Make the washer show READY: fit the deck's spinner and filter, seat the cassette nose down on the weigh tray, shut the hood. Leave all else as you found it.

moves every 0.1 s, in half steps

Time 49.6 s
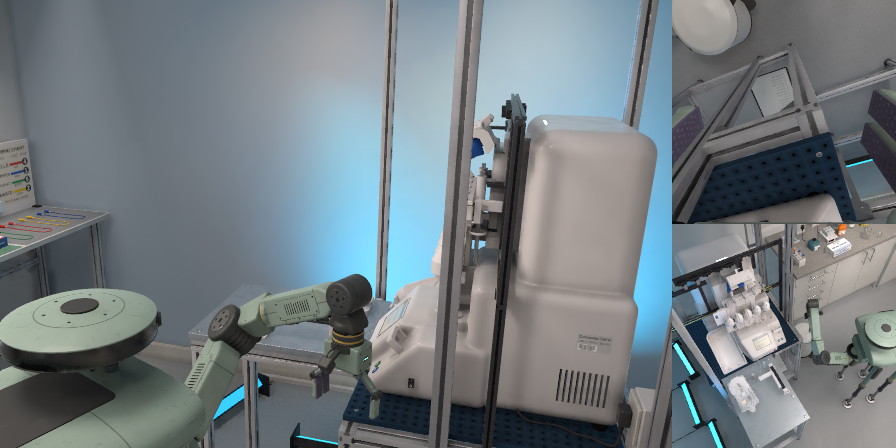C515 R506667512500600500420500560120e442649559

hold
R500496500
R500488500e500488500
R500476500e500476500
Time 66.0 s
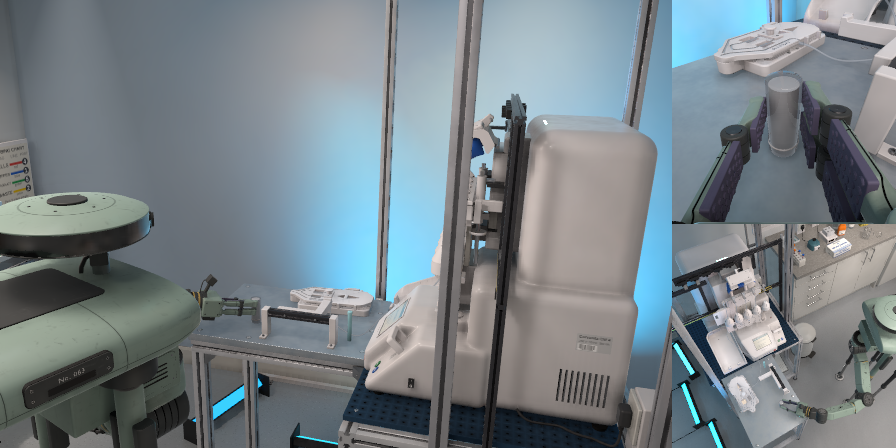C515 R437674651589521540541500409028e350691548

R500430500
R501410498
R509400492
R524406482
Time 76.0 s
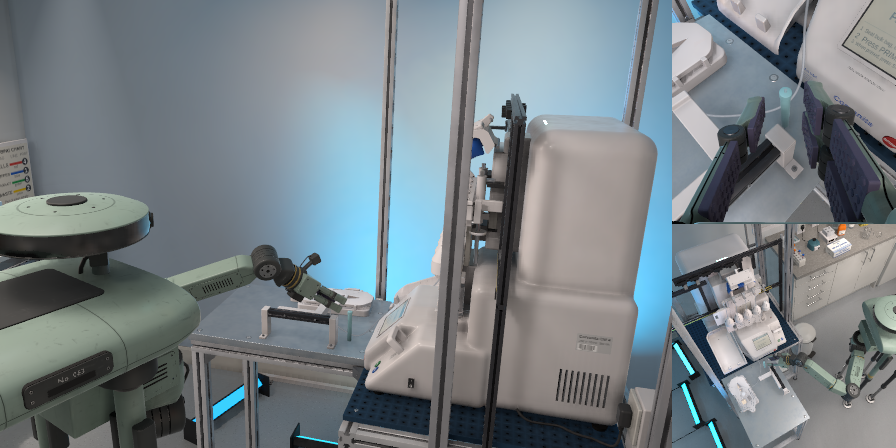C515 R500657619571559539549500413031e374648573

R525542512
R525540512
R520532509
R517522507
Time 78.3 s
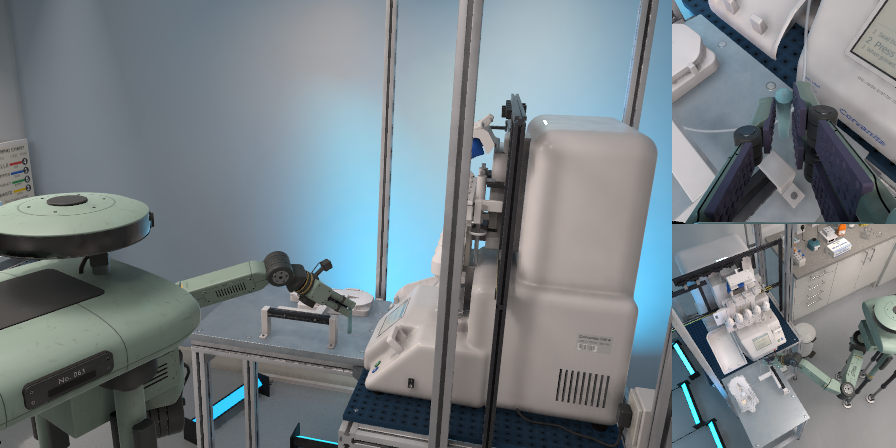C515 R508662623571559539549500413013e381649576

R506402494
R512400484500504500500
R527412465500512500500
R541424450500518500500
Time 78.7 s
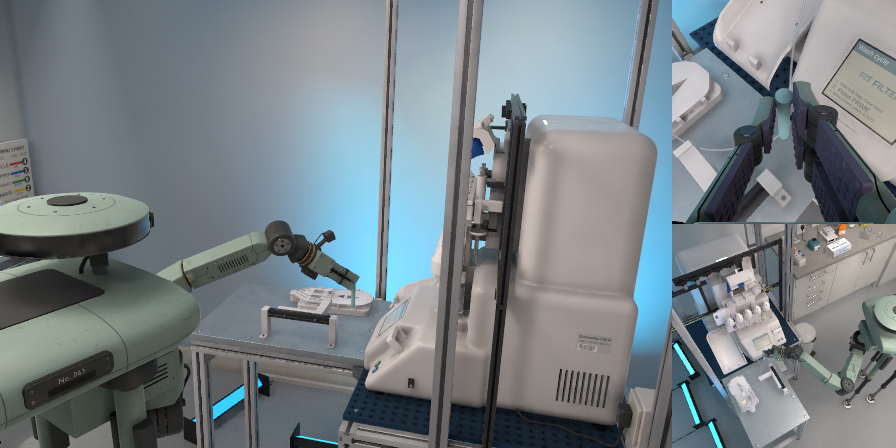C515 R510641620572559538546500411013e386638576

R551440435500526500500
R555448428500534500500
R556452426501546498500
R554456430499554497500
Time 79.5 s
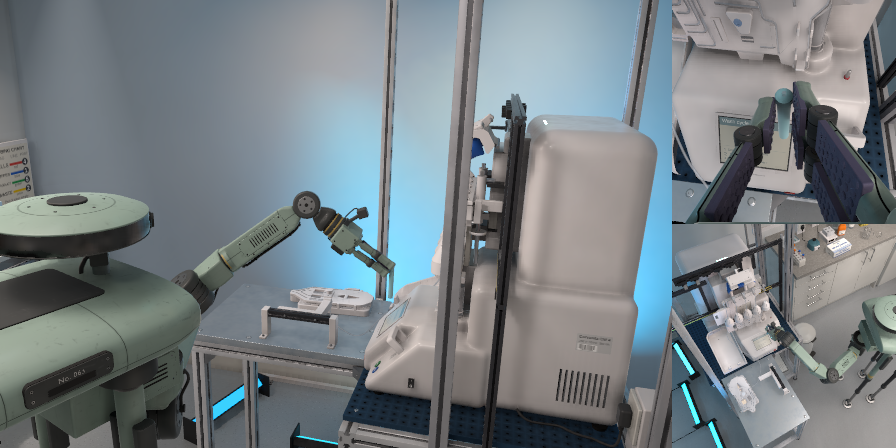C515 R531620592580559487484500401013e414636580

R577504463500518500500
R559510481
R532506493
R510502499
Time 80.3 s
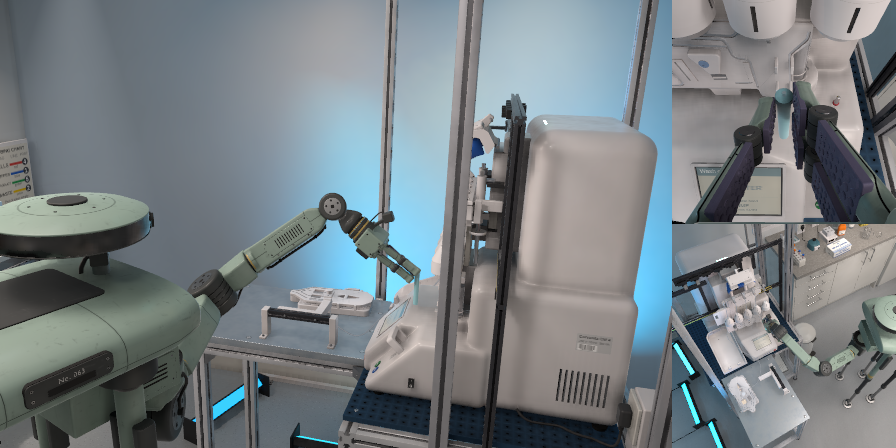C515 R547621585578559478473500404013e427635578

R533504491
R533504491
R532502493
R530502492
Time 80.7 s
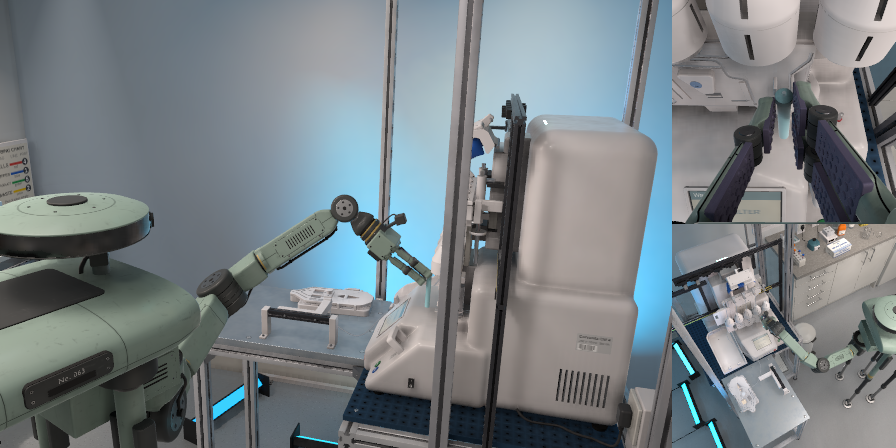C515 R554622583578559478473500404013e433634577

R519500495
hold
hold
hold
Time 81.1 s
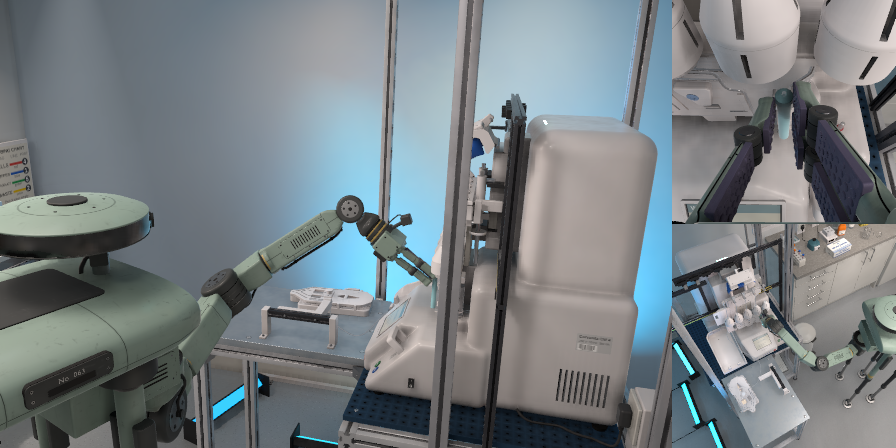C515 R557622582578559478473500404013e435634576

R504502500
R510502499
R514502496501500503500
R513502498
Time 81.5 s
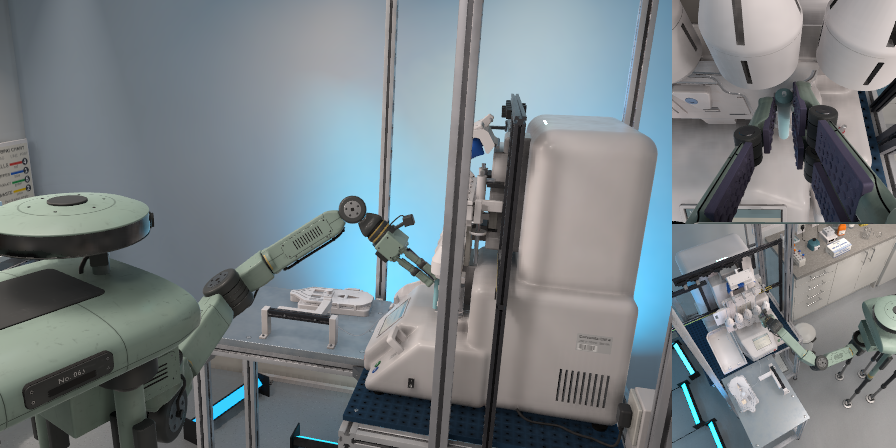C515 R558622582578559478473500404013e437633575

R508502498
hold
R500502500
R500506500
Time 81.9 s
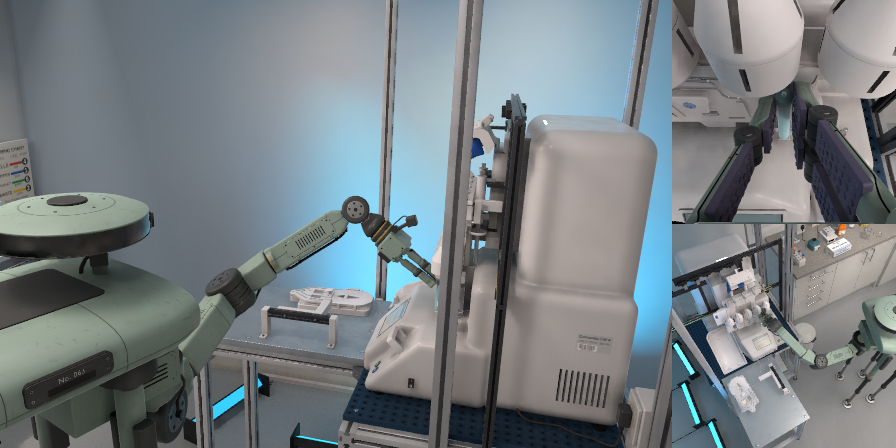C515 R559623582577560478473500404013e438633575

R500508500
R498508499500502500500
R500510500
hold
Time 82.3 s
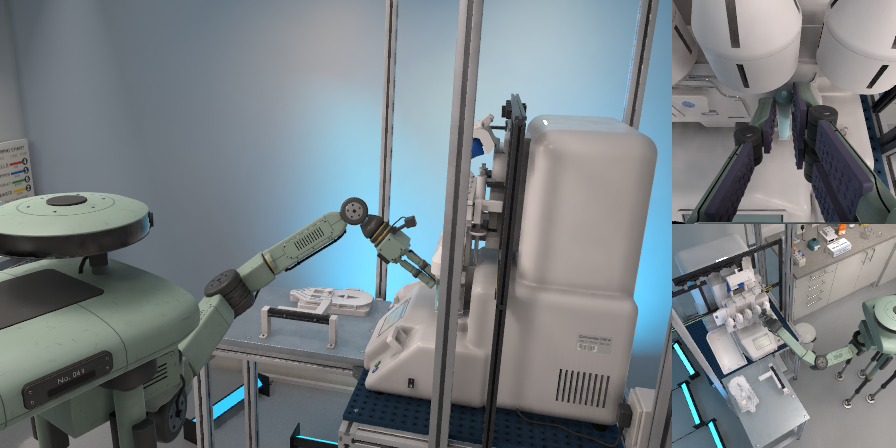C515 R559623581578559478473500404013e437634576

hold
R502502501
R502496501
hold
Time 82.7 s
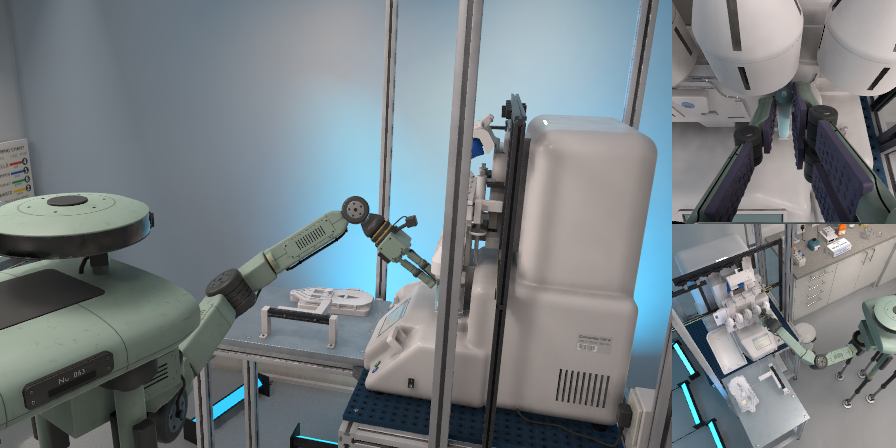C515 R559623581577560478472500404013e438634575

R500496500
hold
hold
R500496500499498497510
R500496500499498497507
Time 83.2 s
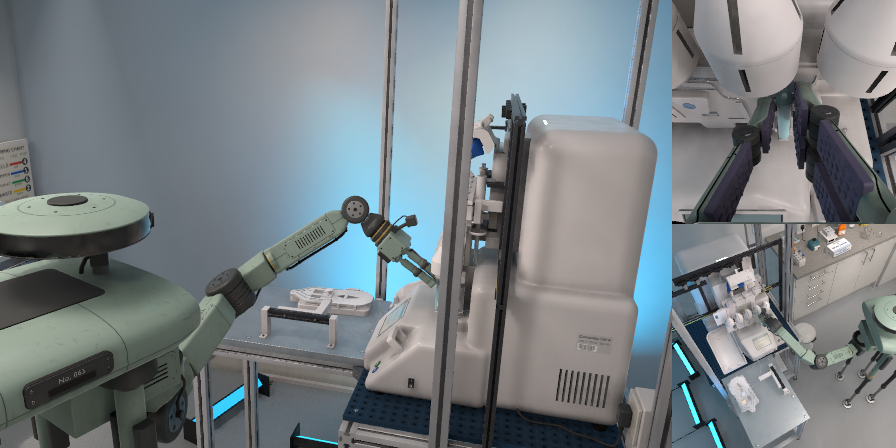C515 R559622581577559478473500404015e438633575

R500500500500500500500
hold
R492502502
R476502505
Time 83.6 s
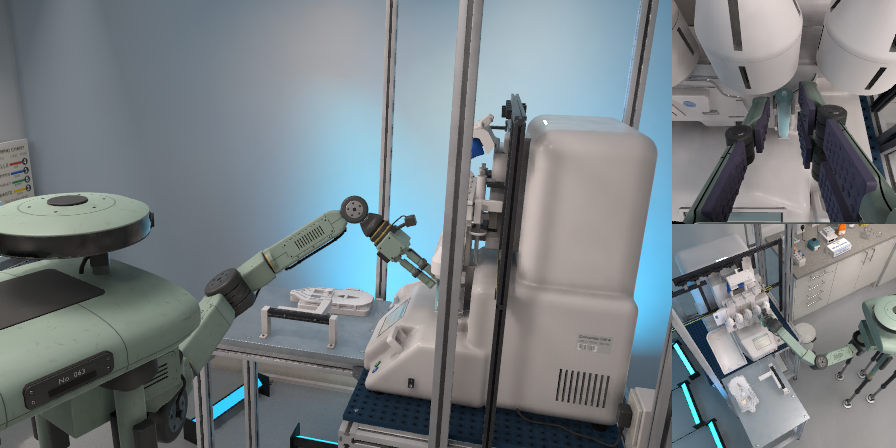C515 R558622582577559478473500404021e437633575

R457500510
R444496514
R440492516
R445492515
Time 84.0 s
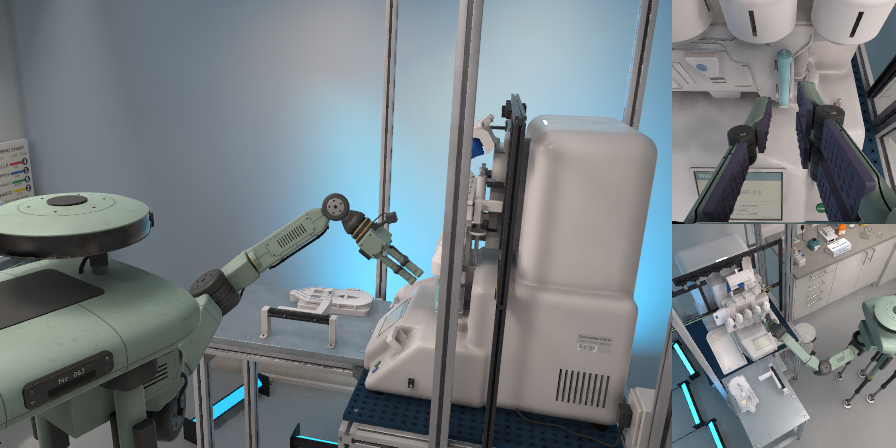C515 R546621585578559478473500404020e427635578

R459494511
R481498505
hold
hold
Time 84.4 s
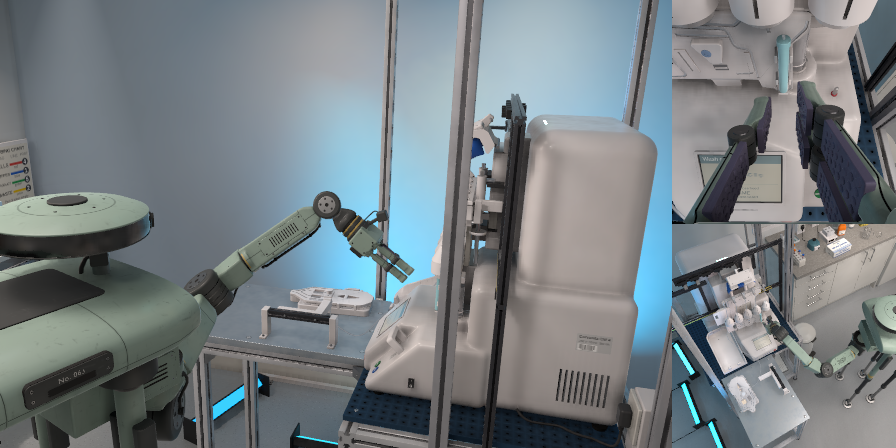C515 R542621586577559478473500404020e423635579

hold
R478510515499486506528
R453520530498472515500
R427528546496460523500
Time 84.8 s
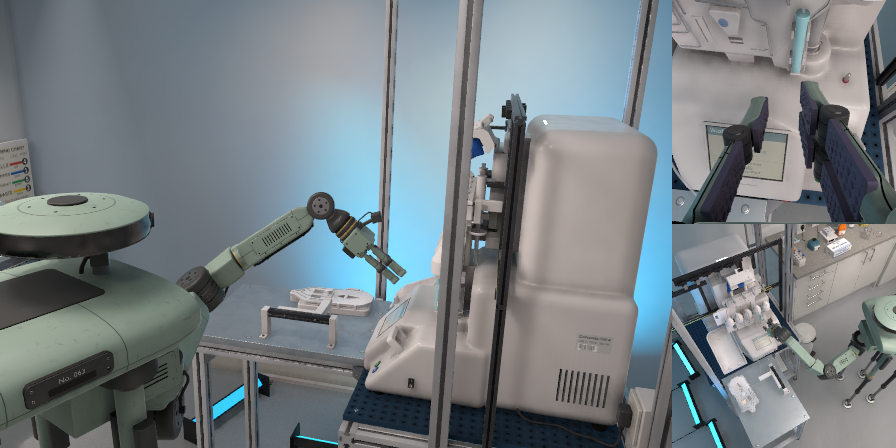C515 R536624590575565488487497401029e418634579

R415534552495452529500
R408538556495448532500
R409538554494450531500
R409538554492450530500
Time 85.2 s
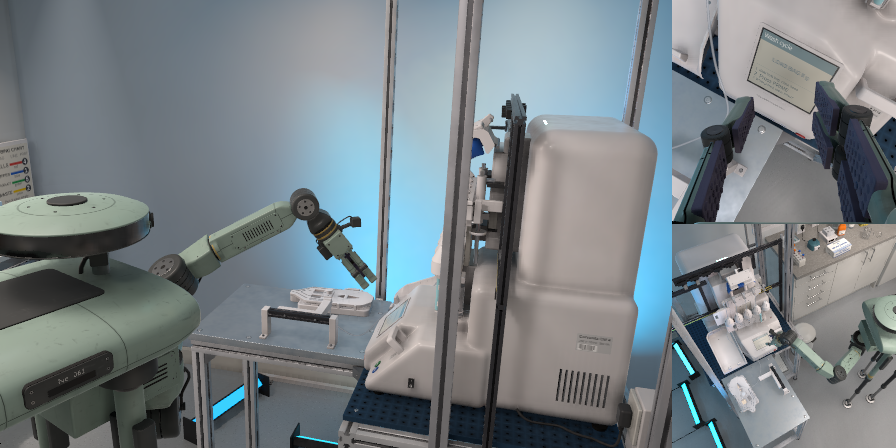C515 R516632603559580511526494404048e404625576

R409538554490450529500e471474486
R409538554488450530500e484496495
R408540556484448528500e490496497
R406540555482448527500e491492495
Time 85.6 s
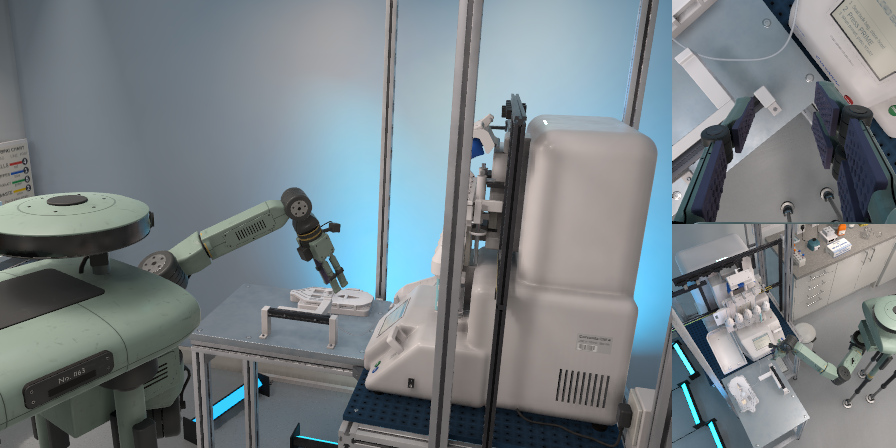C515 R496641615534592520562494421048e398622574

R407536553480450523500
R410536552476450521500
R408538551475448520500
R411538550475450520500
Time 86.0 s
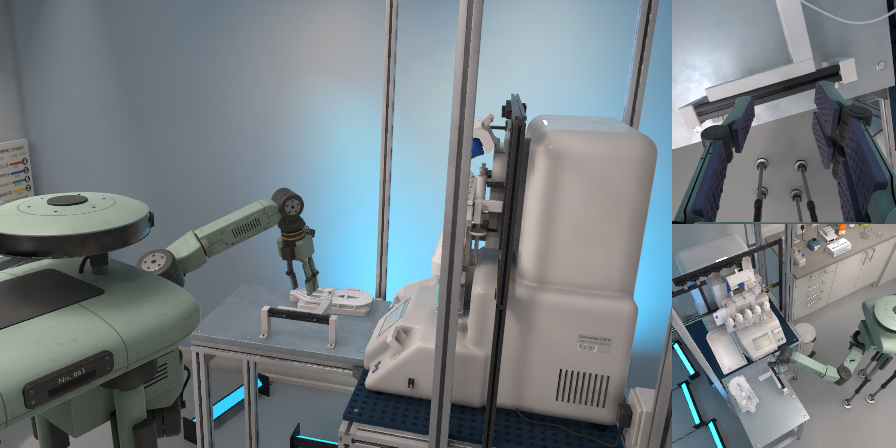C515 R476649626513598513587494452048e397621573

R411536550476450518500
R425530542479458516500e517498503
R443524532485466514500e518498501
R469512517492482509500e513500501
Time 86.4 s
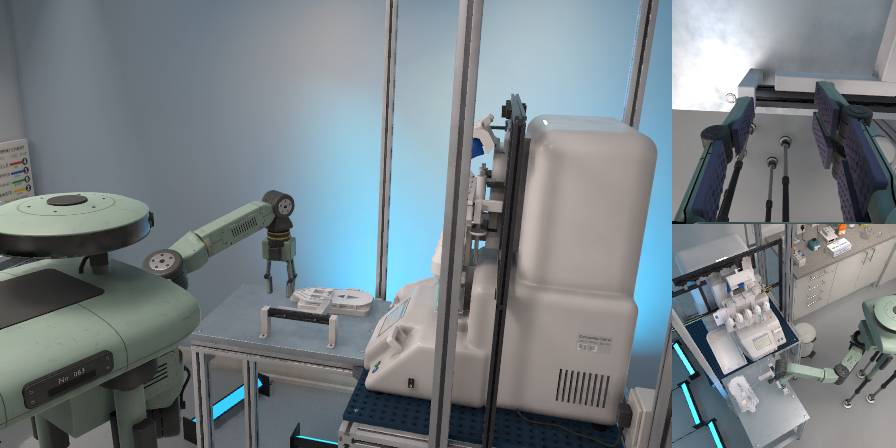C515 R461655635500600500598500479048e400621574

hold
R500500500500500500500
hold
hold
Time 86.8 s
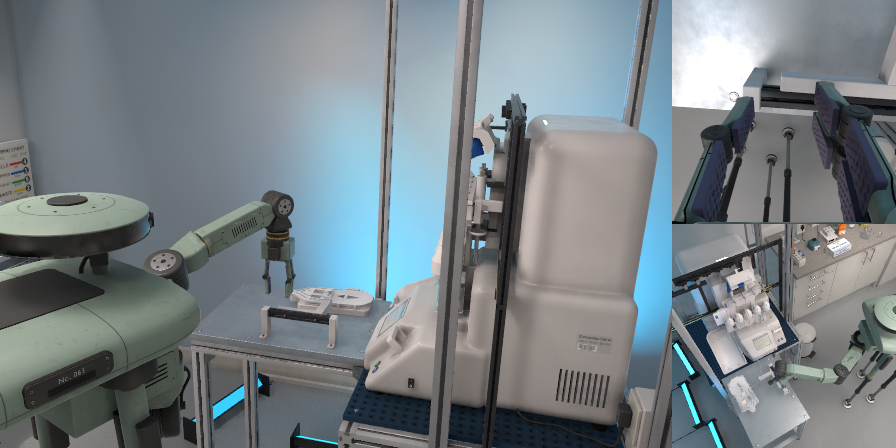C515 R461655635500600500598500480048e401622574

B507500500
B519500500
R502504504 B532501500
B544501500
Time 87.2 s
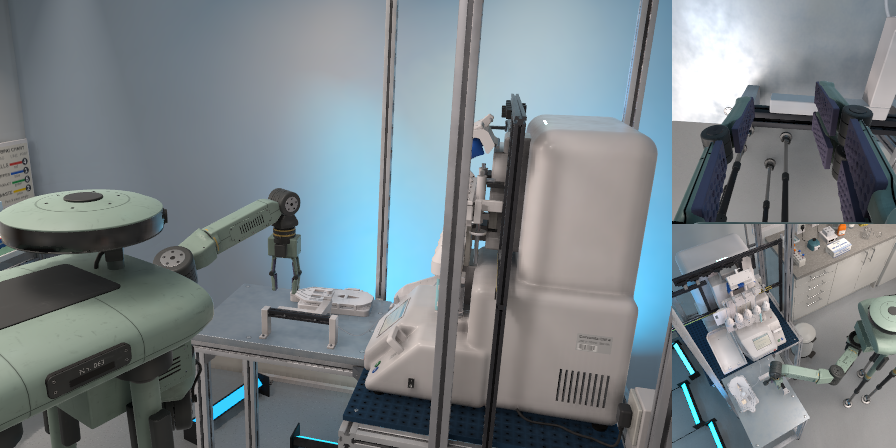C515 R466654643500600500598500480048e405622580

B552501500
B558501500
B562501500
B563502500
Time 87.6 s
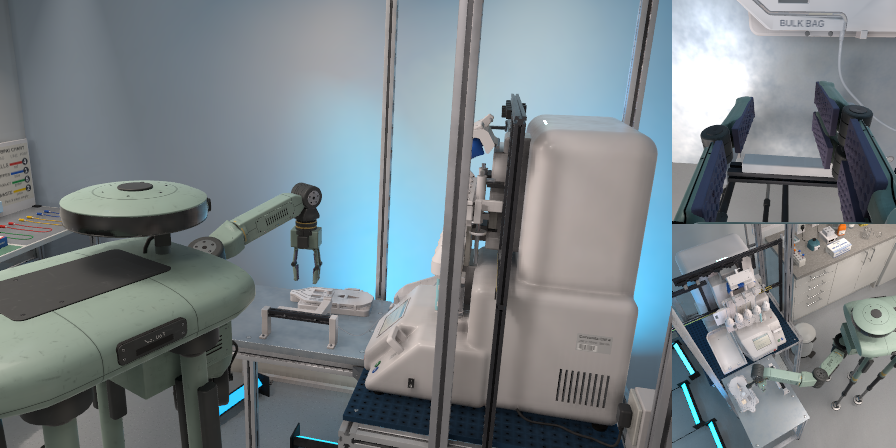C515 R481655664500600500598500480048e419622600

B560502500
B554501500
B545500500
B535501500
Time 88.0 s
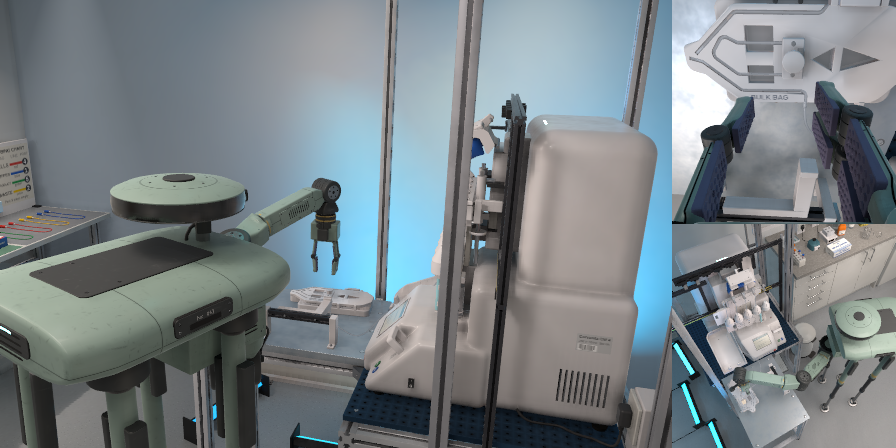C515 R494655682500600500598500480048e433622619

B523501500
B510500500
hold
hold
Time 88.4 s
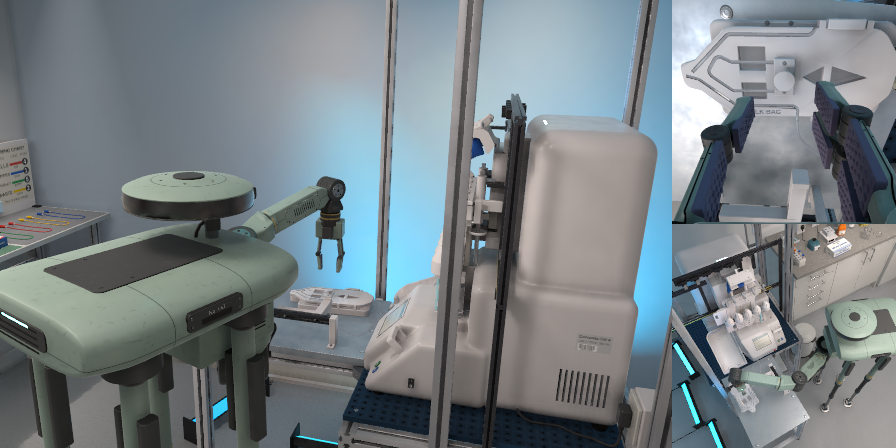C515 R497655685500600500598500480048e437622624

hold
hold
hold
hold
R500524500
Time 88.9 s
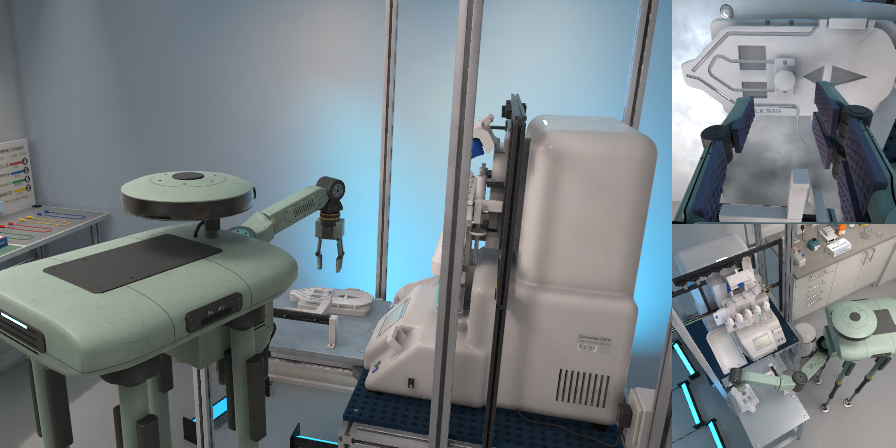C515 R497655685500600500598500480048e436622624

R502550501
R502568501
R502572501
R499558502
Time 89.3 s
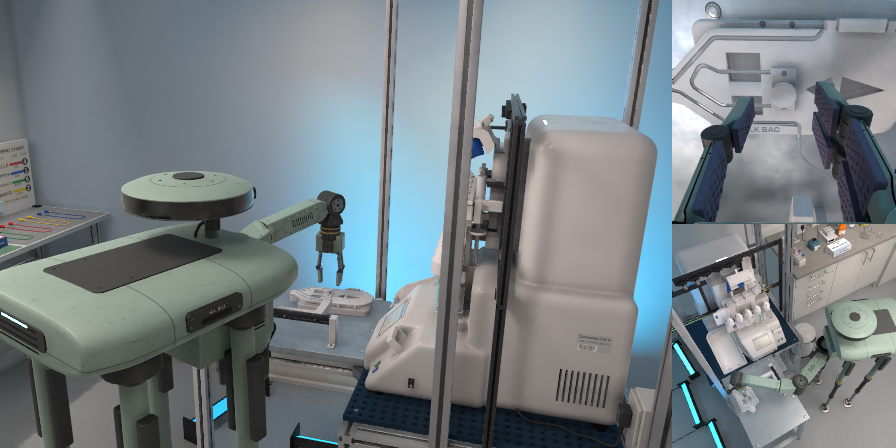C515 R497668685500600500598500480048e433627626

R500540500500502500500
R500530500
R500526500
R500516500
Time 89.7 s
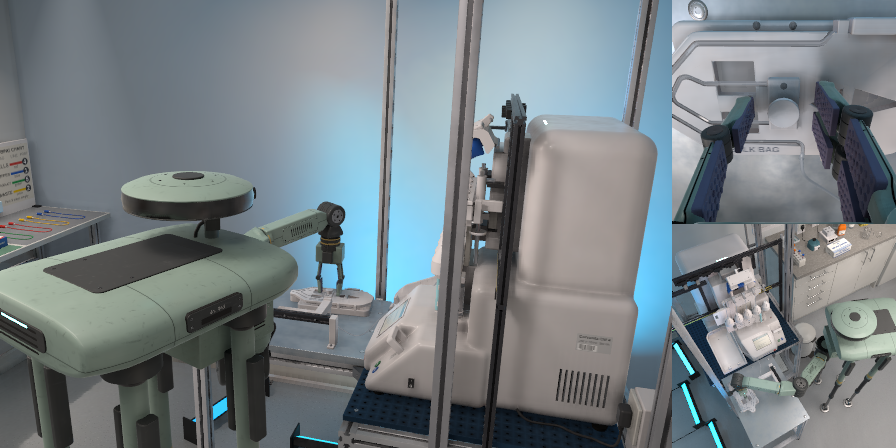C515 R497675686500600500598500479048e431631627

hold
hold
R500500500500500500460
R500500500500500500460
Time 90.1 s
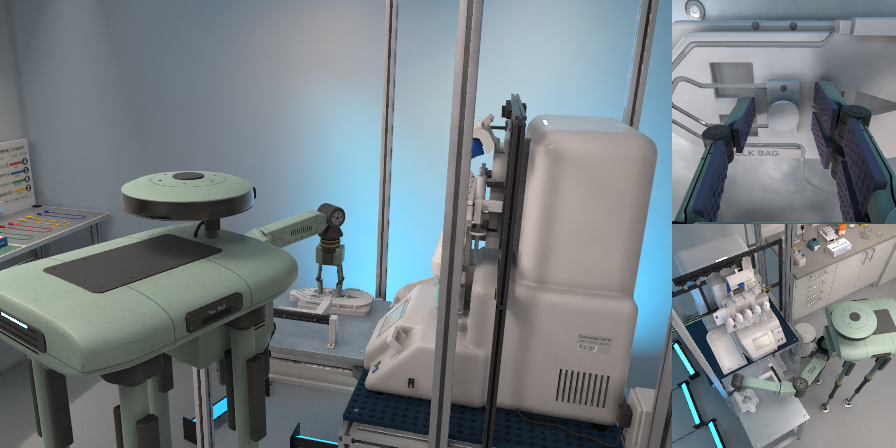C515 R497676686500600500598500479044e431631627

R500500500500500500460
R500498500500500500460
hold
hold
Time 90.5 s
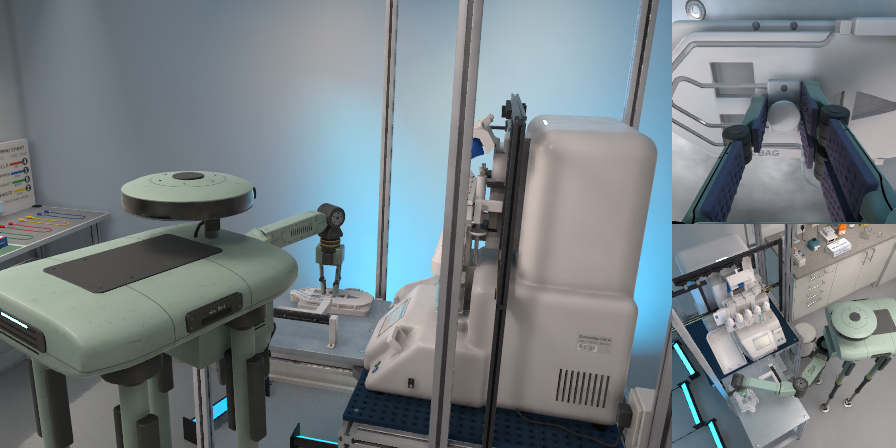C515 R497676686500600500598500479026e431631627

hold
hold
hold
hold
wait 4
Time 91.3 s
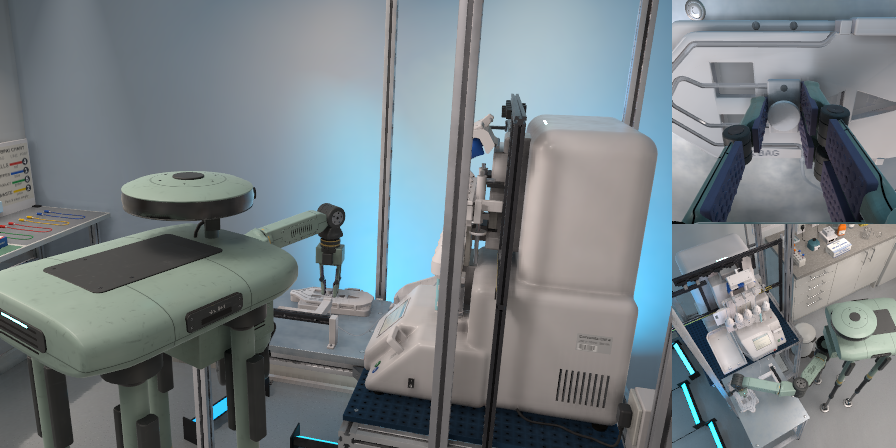C515 R497676686500600500598500479026e431631627

R500478500
R503454499
R516426493500500496500
R531410486499502490500
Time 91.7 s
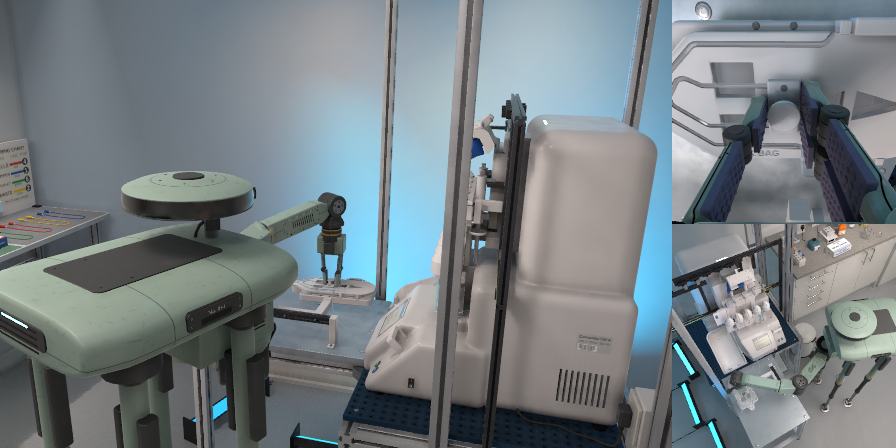C515 R499665685502600500598498479026e433627626

R548406481498504487500
R560410477497506485500
R566414473496506484500
R572414475495504481500
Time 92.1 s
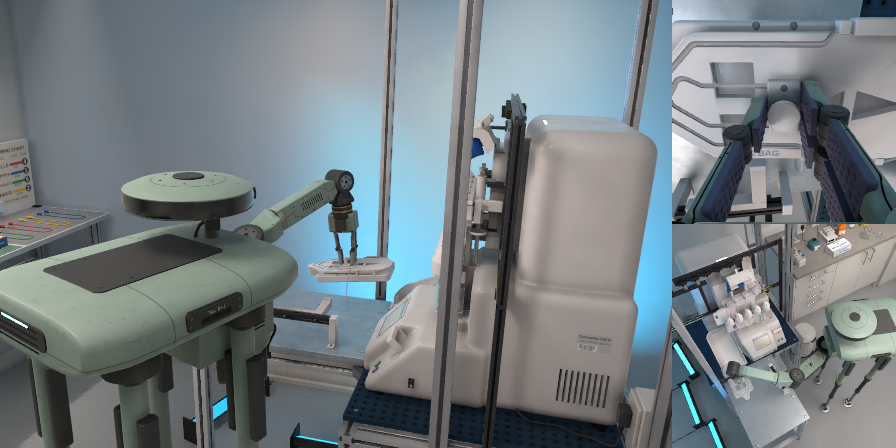C515 R512645679514599496596486475026e442620624

R579426474494504478500
R588442472495502476500
R595476472494500474500
R592514472493500475500
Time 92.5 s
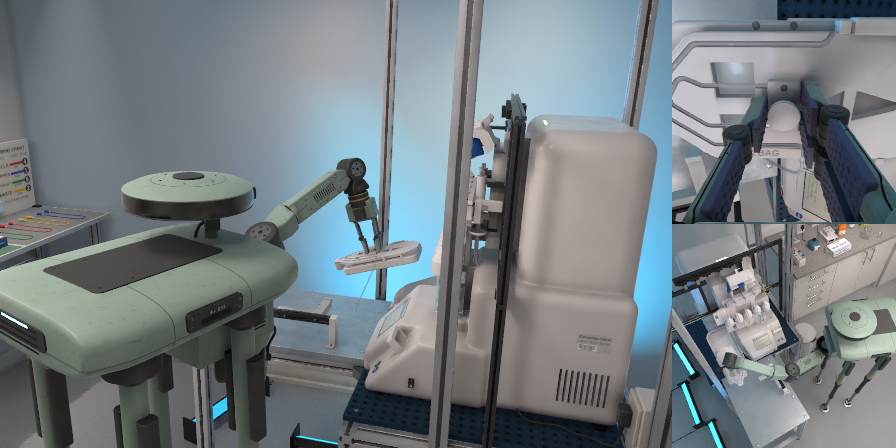C515 R532636673530595492592468475026e453618623

R575538478494500478500
R553542484496500484500
R526526492
hold
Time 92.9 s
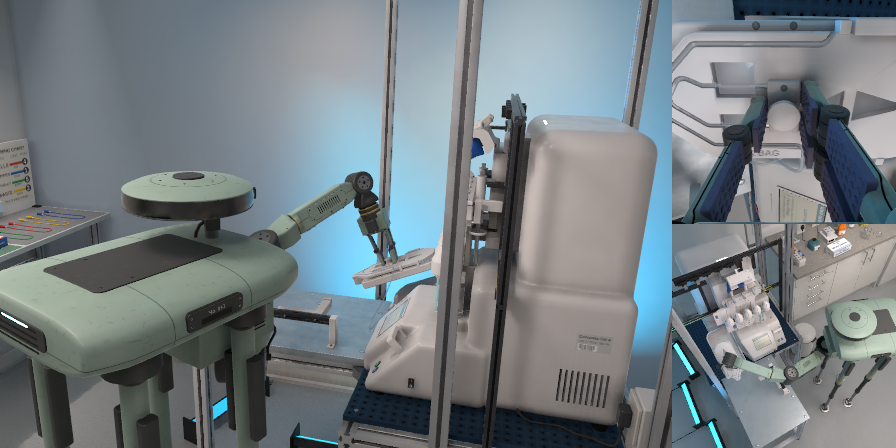C515 R541643670539592489588460476026e453624626

R498500499
hold
R497500501499500497500
hold
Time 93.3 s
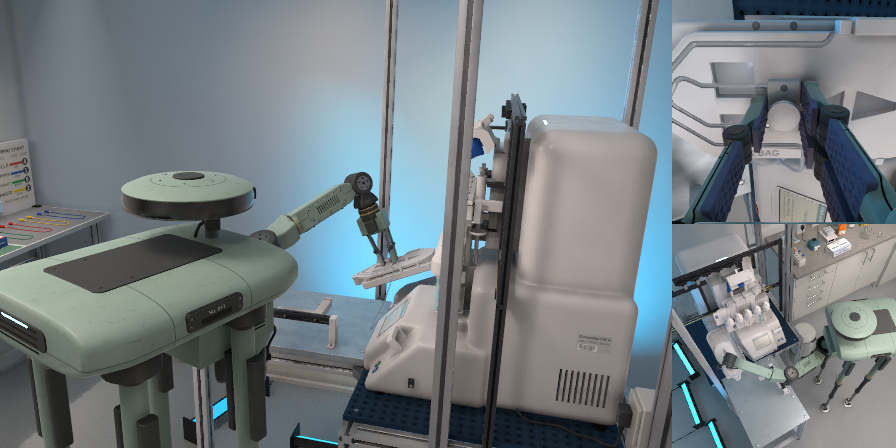C515 R541644670539591489588459476026e452625626

R503500499
R521508491
R542520483
R558526476
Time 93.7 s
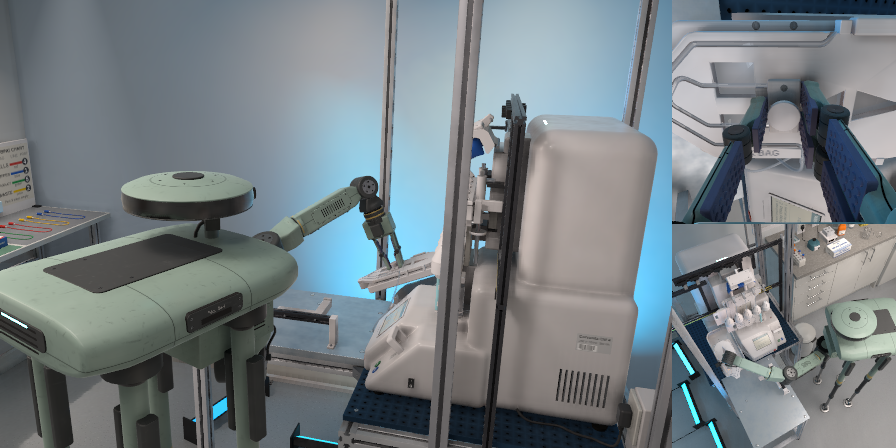C515 R547647668539591489588459476026e454626626

R563526471501502498500
R553514475
R544504479499500497500
R535496483
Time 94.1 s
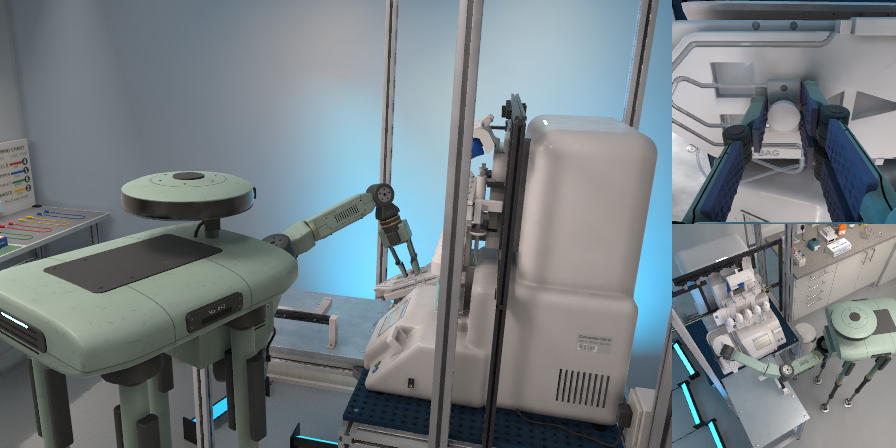C515 R557650663540591489588459476026e461627626

R532500481
R523510483
R515522490
R511526497
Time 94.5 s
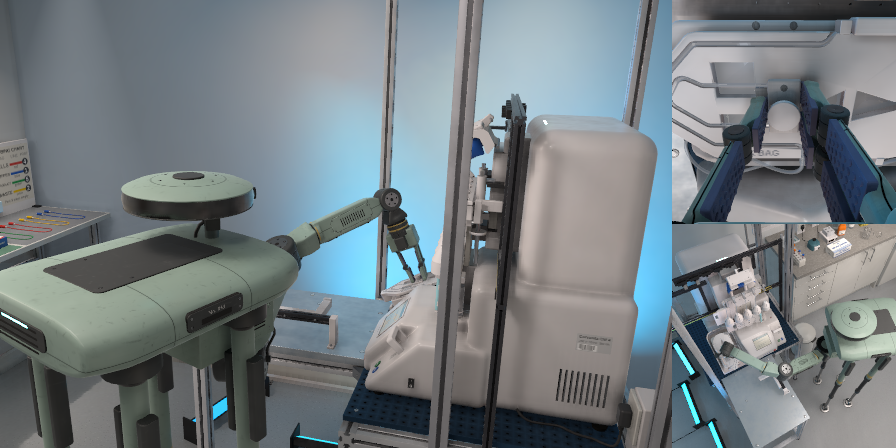C515 R563653660540591489588459476026e464628626

R509526501
R505520503
R503512506
R500506504
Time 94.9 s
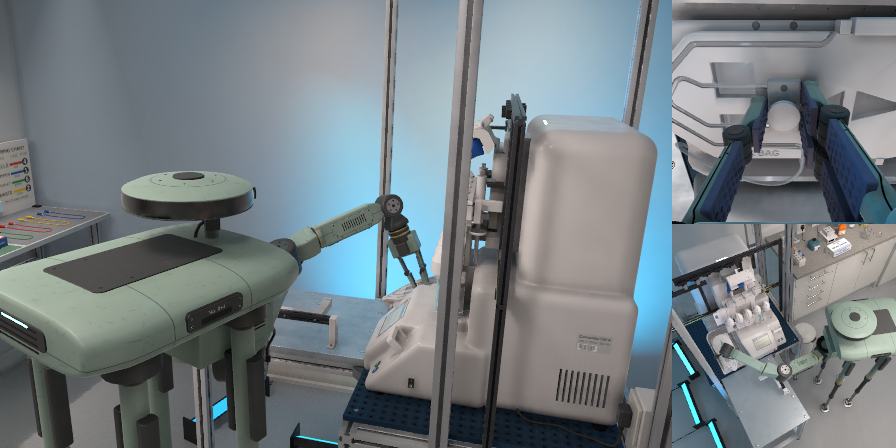C515 R564657661540591488588458476026e464630627

R499502502
hold
hold
R499502502500500500517
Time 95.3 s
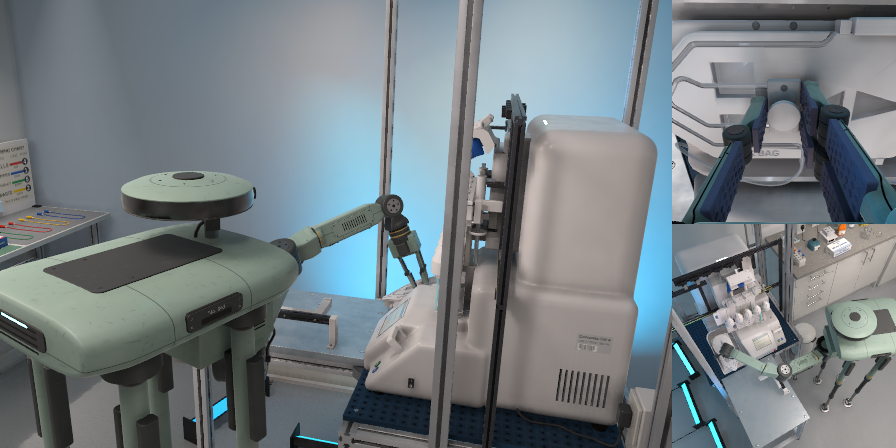C515 R564658661540591489588459476026e464631627

hold
hold
hold
hold
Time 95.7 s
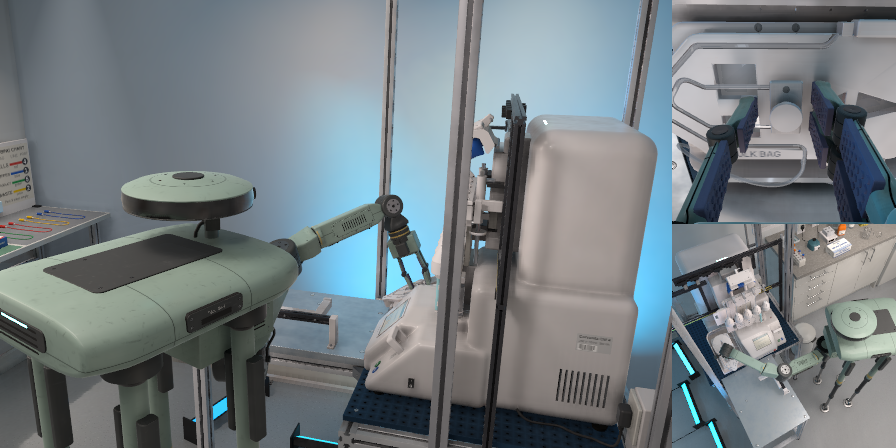C515 R564658661540591489588459476043e464631627

hold
R497490501
R489474503
R481452505
R470432508
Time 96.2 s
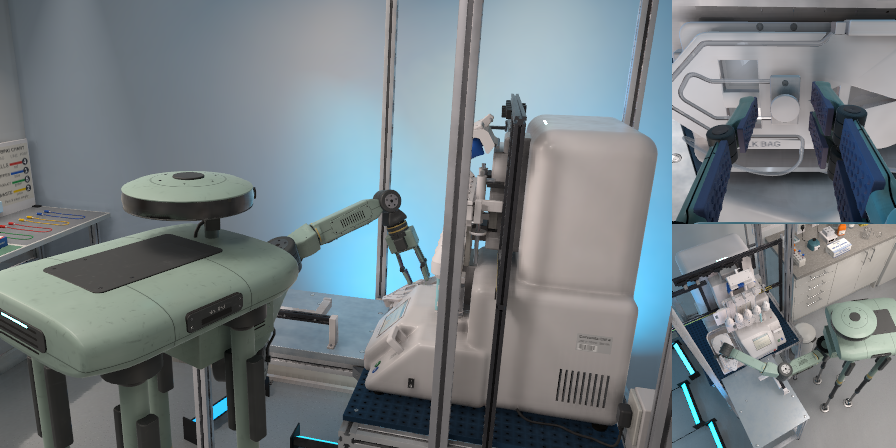C515 R563654661540591489588459476043e464628626

R468426507
R473436507
R481456505
R492482502
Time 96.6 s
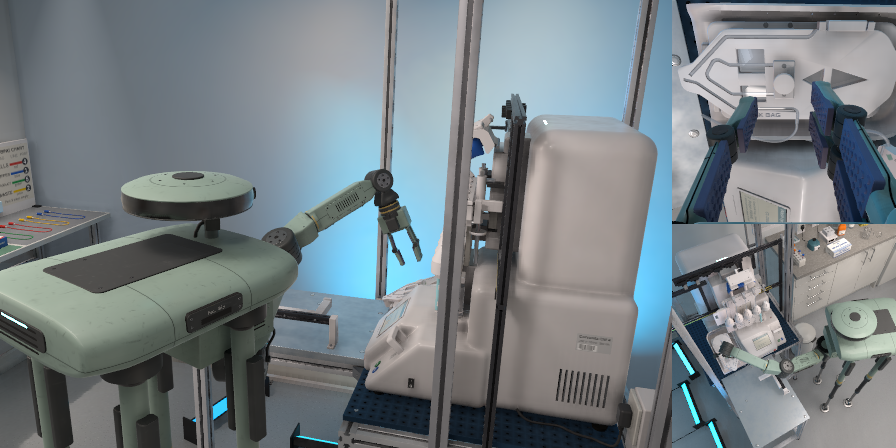C515 R556639663540591489588458476043e464622623

hold
hold
R500500500
R498496499503502499460
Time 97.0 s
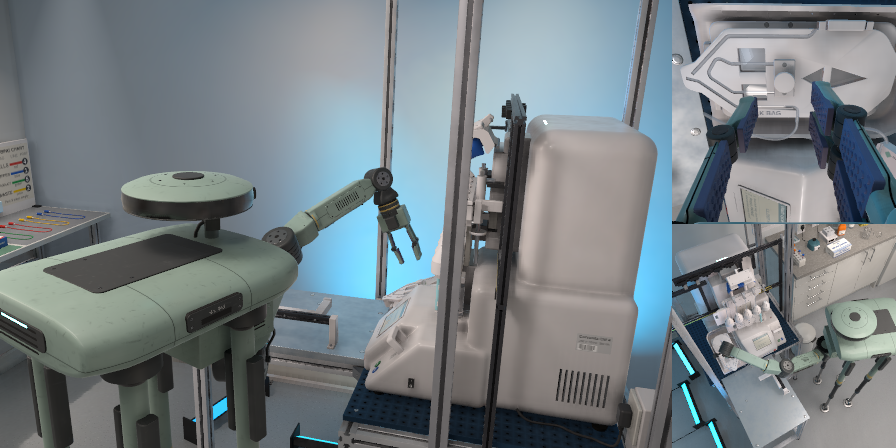C515 R556638663540591489588459475043e465621623

R488478493513506501460
R475456488527512502460
R461432480541518505500e449464489
R451418477550524506500e442468488
